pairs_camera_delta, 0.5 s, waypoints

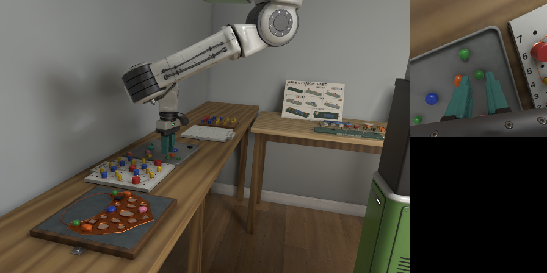R -146 52 1233, -5 96 27, -49 21 -85, 24. Base. Camera 431, 5 -96 -27

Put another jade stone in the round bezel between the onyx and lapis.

position x=-1 y=+20 z=+5 | base forward=+0 left=+0 turn_left=+0.0
